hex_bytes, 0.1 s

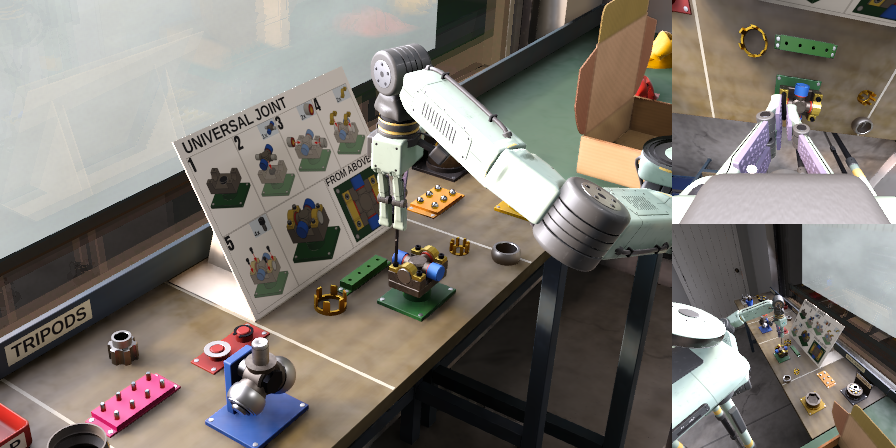R 96 710 1298, 0 100 0, 48 0 88, 4. Base. Camera 876, 0 49 87, 100 0 0

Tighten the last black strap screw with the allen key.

7FB80A8007FF801A9EFFD800800800
